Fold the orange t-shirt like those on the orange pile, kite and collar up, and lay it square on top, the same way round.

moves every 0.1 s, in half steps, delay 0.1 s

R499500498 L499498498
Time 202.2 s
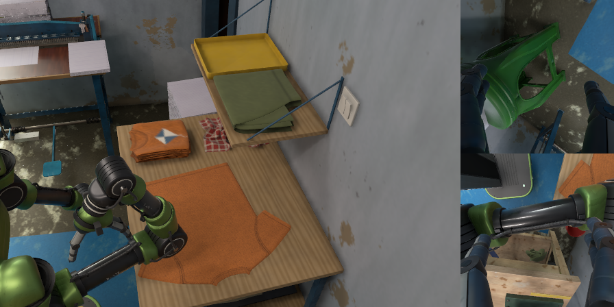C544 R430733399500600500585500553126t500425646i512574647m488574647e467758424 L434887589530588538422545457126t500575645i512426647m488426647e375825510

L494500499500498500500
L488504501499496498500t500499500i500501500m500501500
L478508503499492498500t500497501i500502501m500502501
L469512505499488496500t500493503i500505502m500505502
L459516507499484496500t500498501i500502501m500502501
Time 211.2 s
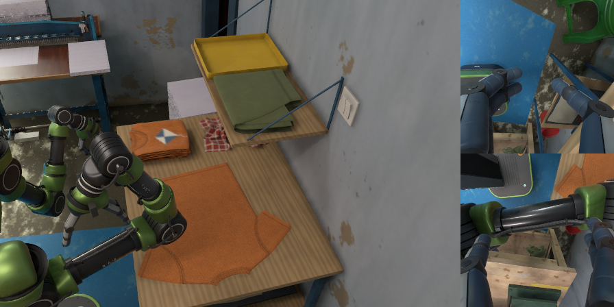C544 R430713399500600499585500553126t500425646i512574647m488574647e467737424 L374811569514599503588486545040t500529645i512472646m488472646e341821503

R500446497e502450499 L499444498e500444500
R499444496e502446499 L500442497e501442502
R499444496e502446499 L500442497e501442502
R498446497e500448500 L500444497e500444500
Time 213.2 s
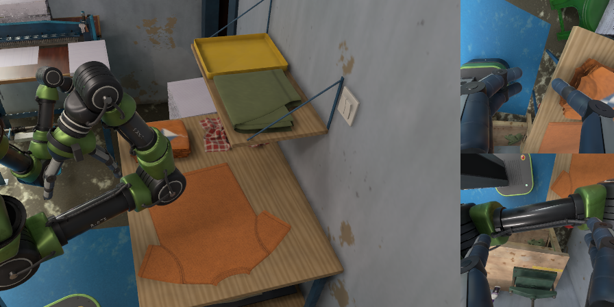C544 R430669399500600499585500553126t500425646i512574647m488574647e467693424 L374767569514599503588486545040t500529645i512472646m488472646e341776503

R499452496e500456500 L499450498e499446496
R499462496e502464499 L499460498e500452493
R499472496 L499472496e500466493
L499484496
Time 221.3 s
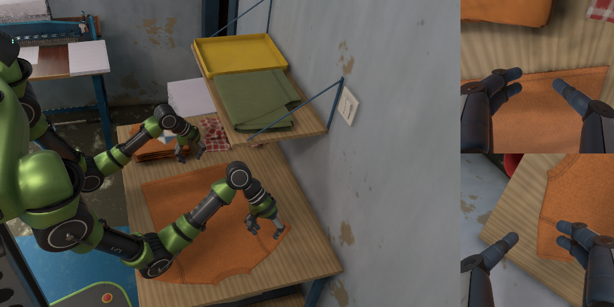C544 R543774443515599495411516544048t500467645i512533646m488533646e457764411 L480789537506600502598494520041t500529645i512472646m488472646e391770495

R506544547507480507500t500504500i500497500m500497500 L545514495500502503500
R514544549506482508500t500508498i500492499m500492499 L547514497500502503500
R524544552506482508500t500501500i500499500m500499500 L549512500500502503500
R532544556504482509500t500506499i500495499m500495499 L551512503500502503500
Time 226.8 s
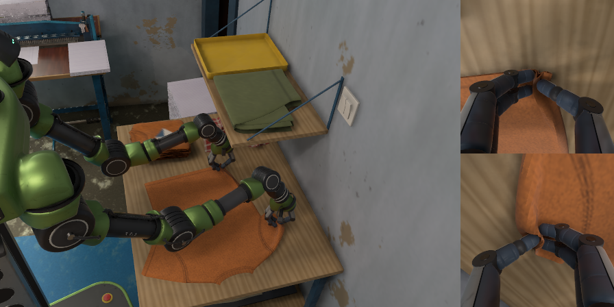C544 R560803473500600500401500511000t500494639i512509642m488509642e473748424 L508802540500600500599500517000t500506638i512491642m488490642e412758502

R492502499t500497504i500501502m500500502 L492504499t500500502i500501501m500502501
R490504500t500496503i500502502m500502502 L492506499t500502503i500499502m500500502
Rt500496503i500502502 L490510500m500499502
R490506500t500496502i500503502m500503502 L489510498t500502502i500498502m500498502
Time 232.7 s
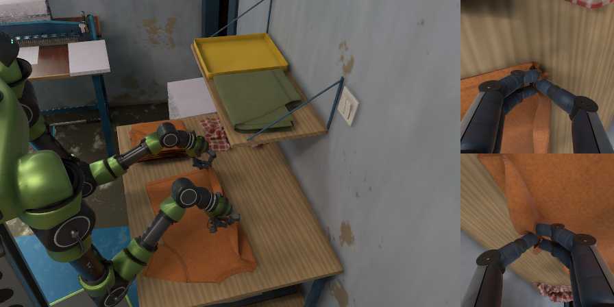C544 R511783455530593522405527515000t500493642i512506644m488506644e425776392 L494795535534593514592464514000t500507642i512495643m488493644e384773489

R460542484 L489512495
R462546485 L489514495
R464546486 L491514497
R469546487 L491514497
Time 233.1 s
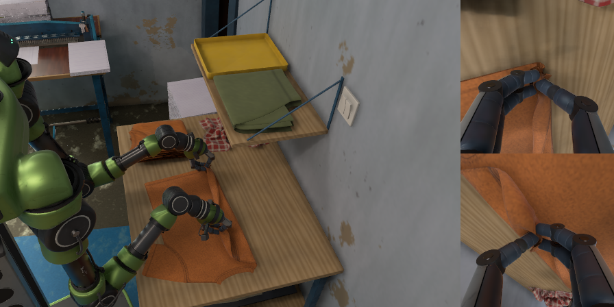C544 R506790453530593522405527515000t500493642i512506644m488506644e419777385 L492797534534593514592464514000t500507642i512495643m488493644e382774488

R473542489 L493514497
R480538492 L493512497
R484530494 L496510498
R488524494 L496508498
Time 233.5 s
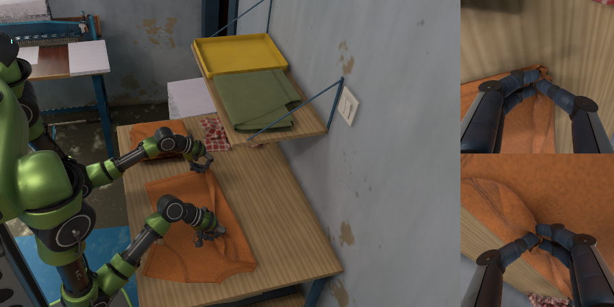C544 R502797451530593521405527515000t500493642i512506644m488506644e415777381 L491799534534593514592464514000t500507642i512495643m488493644e381774488

R492518496
R495512496
R496506498
hold
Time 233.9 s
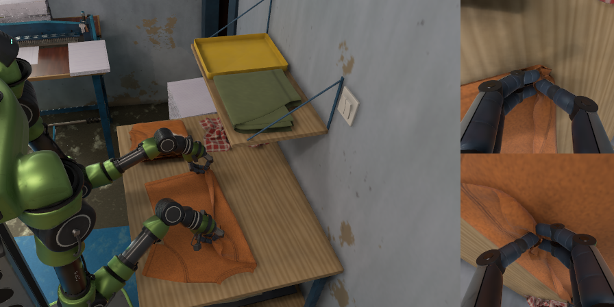C544 R502799451530593522405527515000t500493642i512506644m488506644e414777380 L491799534534593514592464514000t500507642i512495643m488493644e380774488

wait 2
R493500500498498504500 L492500499498500504500
R486500500493496507500t500511495i500492497m500492497 L486502498496502508500t500489494i500507497m500508496
R484498501490496510500t500499501i500503501m500503501 L484500499495502513500t500501500i500496501m500498500
R486498500488496511500t500490503i500509503m500510503 L486500498493502515500t500510503i500490503m500491502
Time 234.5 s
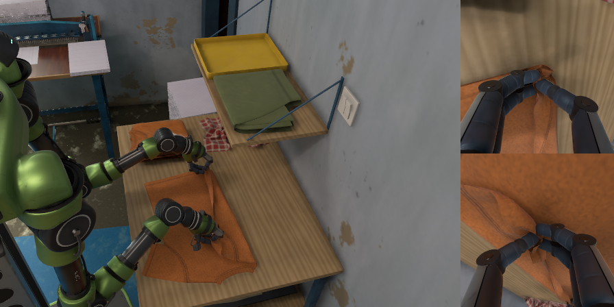C544 R500799451527594520404525513000t500493642i512506644m488506644e415777380 L490800534532594513593467514000t500507642i512494643m488493644e381774488

R488498501489496512500t500485503i500514502m500514502 L489498498494502516500t500515503i500486503m500487502
R490498500489496512500t500490503i500509502m500509502 L489498498494502516500t500513503m500490502
R490496500489496512500t500491501i500509501m500509501 L489496498494502516500t500514502i500491501m500491501
R490496500486496512500t500496500i500505500m500505500 L489496498493502515500t500507501m500494501
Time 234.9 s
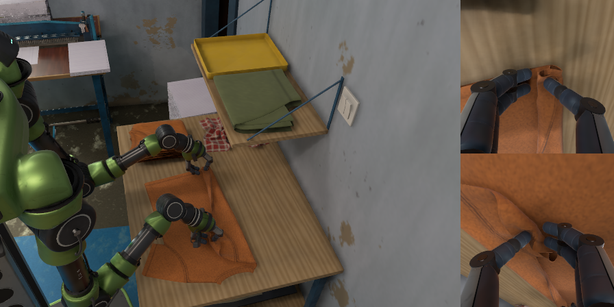C544 R498799451520597514402519509021t500480646i512519647m488519647e417777383 L488800534522597509596476514024t500522645i512481646m488482646e384773490

R490496500486496512500t500494500i500506500m500506500 L490496500493502515500i500493500m500492501
R490496500488496511500t500497500i500503500m500503500 L490496500495502513500t500502499i500494500m500491500
R490498500489496512500t500495500i500505500m500505500 L492494499496502515500t500502500i500495500m500491500
R490496500489496512500 L491494497495502513500t500503500i500496500m500491500
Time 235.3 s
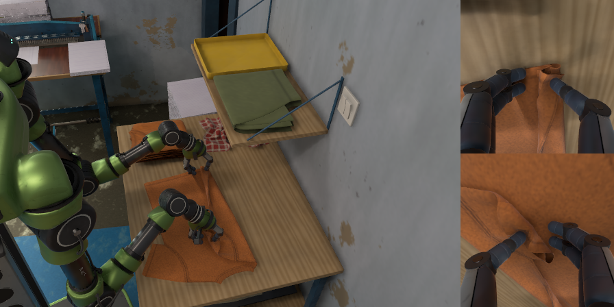C544 R497799451514599507401513506032t500474646i512524647m488524647e420777387 L487799534515599506598484514036t500527645i512474646m488473646e387772491

R490498500t500496500i500504500m500504500 L492496496495502511500m500497500
R492498499t500498500 L493498497m500501500
L494498499m500503500
R496498498 L494498499
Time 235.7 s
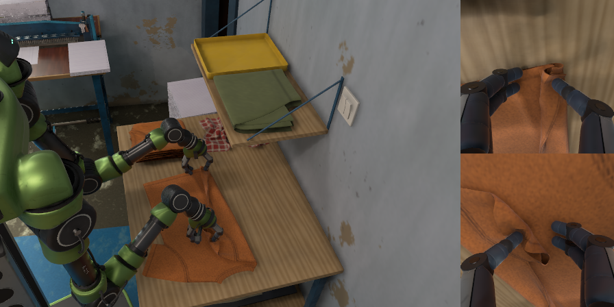C544 R496798451510599504401509504039t500471646i512528647m488528647e421777388 L486799533510599504599489513041t500529646i512472646m488470647e388772492

R496498498 L496498498
hold
hold
hold
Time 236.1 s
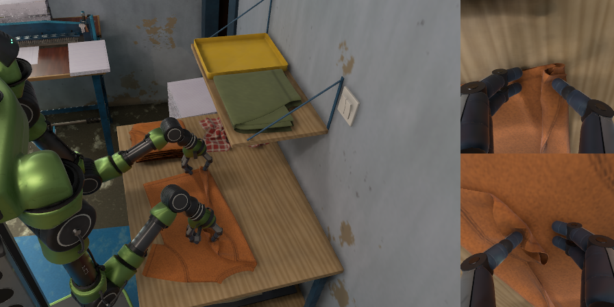C544 R495798451509599504401509504039t500471646i512528647m488528647e421777388 L485799533510599504599489513040t500529646i512472646m488472646e388772492

R493498497 L493498497
R488498494 L488498494
R483498493 L483498493
R481500491 L481498491
R481500491 L481498491
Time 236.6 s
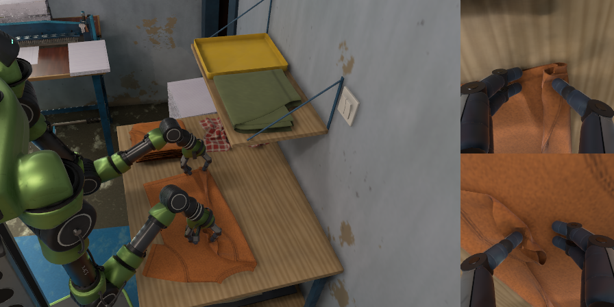C544 R494798450510599504401509504039t500471646i512528647m488528647e420777387 L484799532510599504599489513040t500529646i512472646m488472646e387772491

R483500493 L481500491
R483498493 L483498493
R481498494 L483498493
R481498494 L481500494
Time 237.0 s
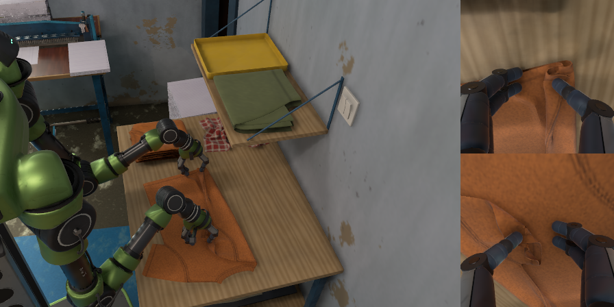C544 R491798449510599504401509504039t500471646i512528647m488528647e418777385 L481799531510599504599489513040t500529646i512472646m488472646e384773490

R480500492 L480500492
R481500491 L480500492
R483500493 L483498493
R487498495
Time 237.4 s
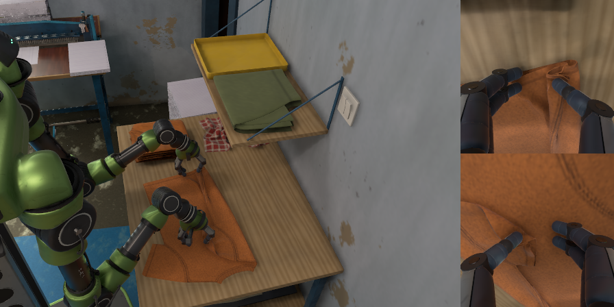C544 R488798448510599504401509504039t500471646i512528647m488528647e417777383 L478799530510599504599489513040t500529646i512472646m488472646e382774489

L492498496
hold
hold
R499500498
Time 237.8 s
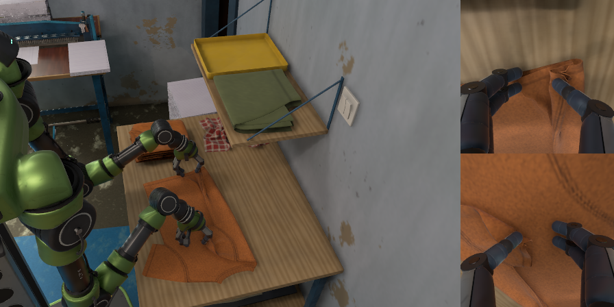C544 R487798447510599504401509504039t500471646i512528647m488528647e416777382 L477799530510599504599489513040t500529646i512472646m488472646e381774489

hold
R499498498
R496496498498500501500 L499494498501500502500
R493490497500500503500 L499490498500500503500
R489488495498500504500 L497486500499500506500
R487484495499502506500 L496482498497500507500
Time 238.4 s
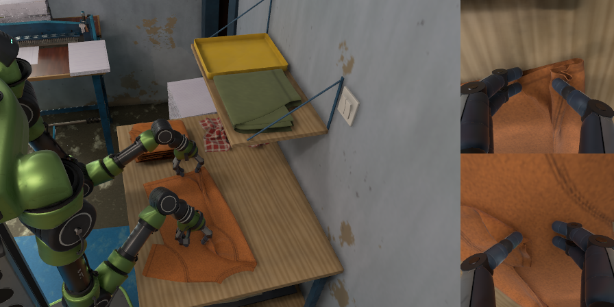C544 R486797447508600503400508504040t500471646i512528647m488528647e417777383 L477798530508600503599491513040t500529646i512472646m488472646e382774489

R483482493497502507500 L492480496497500507500
R479482490496502508500 L489480495497500507500
R476484490496502508500 L487482495497500507500
R472488488497504507500 L483486493497498507500
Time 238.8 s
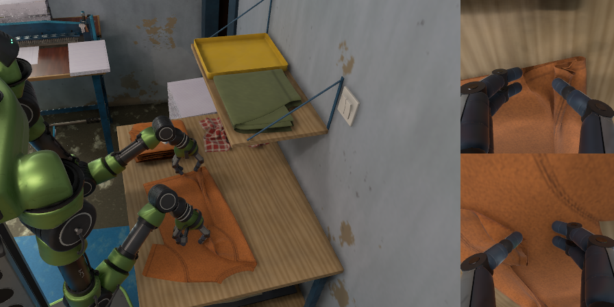C544 R484795446505600502400505505040t500471646i512528647m488528647e417777383 L476795529505600502599495513040t500529646i512472646m488472646e384773490

R469492487 L475488488499498506500
R465494485500506503500t500503499i500498499m500498499 L466490482499498506500t500498500i500501500m500501500
R464496484500506503500t500506498i500496499m500495499 L458492478t500494498i500504499m500504499
R461496483t500501500i500499500m500499500 L451492476500498503500t500499500i500501500m500501500
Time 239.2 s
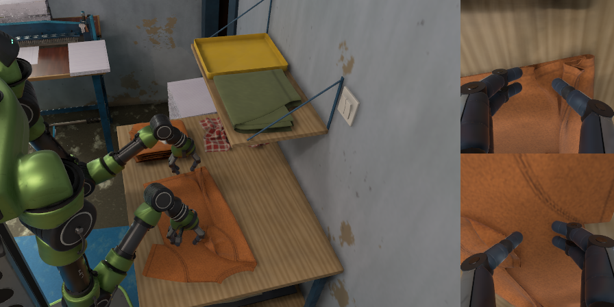C544 R479794444503600501400503508035t500474645i512526646m488526646e416777381 L471794527502600501599498514037t500527645i512473646m488473646e382774489

R460498481498504504500t500506499i500495499m500495499 L446496475t500493498i500505499m500505499
R460498481500504503500t500501501i500498501m500498501 L443496474498496501500t500498501i500502501m500502501
R459498480498506504500t500504500i500497500m500496500 L442496472t500500501i500501500m500501500
R459498480t500510497i500492498m500491498 L444496473498496504500t500495499i500505499m500505499
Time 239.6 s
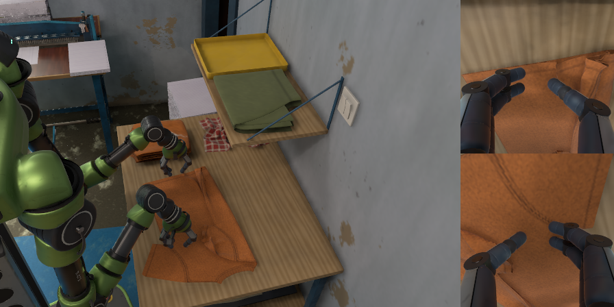C544 R472793441501600500401501511027t500478645i512523646m488522646e414777377 L462793522502600501599498516031t500524645i512476646m488476646e375776485

R461498479500506503500t500501500i500499500m500499500 L448496475t500497500i500503500m500503500
R462500480t500505499i500495499m500495499 L451500476t500496500i500504500m500504500
R462500480501504502500t500498502i500500501m500500501 L452500477t500499501i500503501m500503501
R462502480498504501500t500502500i500498500m500498500 L453502479t500497499i500503499m500503499
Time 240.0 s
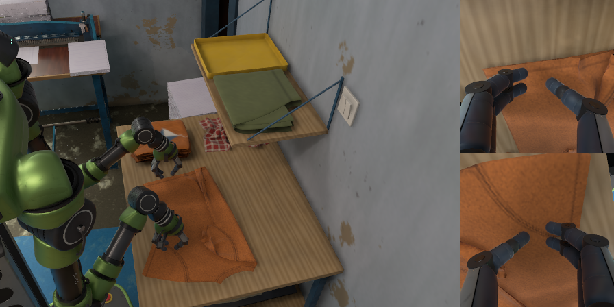C544 R466793437500600500401500513019t500482644i512519646m488518646e411776373 L454793519500600500599500517022t500520645i512480646m488480646e368777482

R461502479500504500500t500509497i500493498m500493498 L455502480t500500501i500502500m500502500
R461504479500504500500t500501500i500500501m500499500 L456504482t500496499i500502499m500503499
R461504479500504500500t500496501m500502501 L457504481t500501501i500500501m500500501
R461506479500504500500t500494503 L457506481t500501500
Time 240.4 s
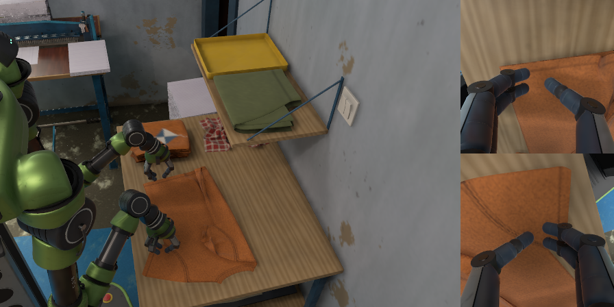C544 R460794434500600500401500516017t500483644i512518646m488517646e410775367 L447794516500600500599500517019t500518645i512482646m488482646e361777479

R461506479500504500500 L457506481
R461508479500504500500 L459508483
R462506480500504500500 L460508481
R465508481 L464510484
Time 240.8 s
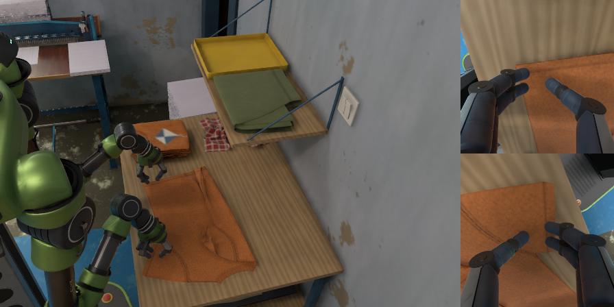C544 R454795431501600500402501518020t500481646i512518647m488518646e409774361 L441795513500600500599500517021t500519645i512481647m488481647e355777476

R469506483501504502500 L468510486
R474506484 L473508489
R479504488 L480506492
R484504491 L485504493
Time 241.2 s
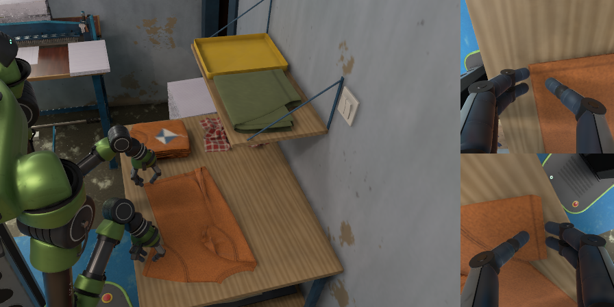C544 R450796429500600500402500519020t500481646i512518647m488518646e409772356 L437796511500600500599500517021t500519645i512481647m488481647e350776473

hold
L496500498
hold
hold
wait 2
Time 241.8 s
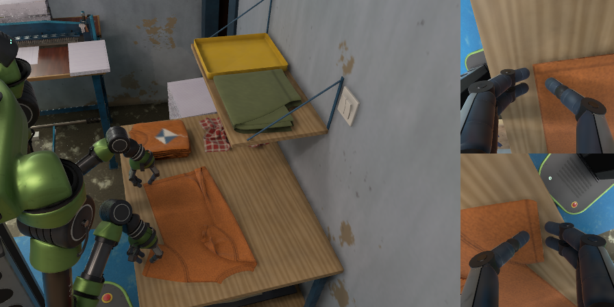C544 R449797428500600500402500519020t500481646i512518647m488518646e409772355 L436797511500600500599500517021t500519645i512481647m488481647e348776472

R499504498499500498500 L499506498500500497500
R499510496498502497500 L502512499
R498516494498502494500 L502518499501500494500
R500518493498500494500 L503520498501500494500
R498518494498500494500 L503520498500500493500
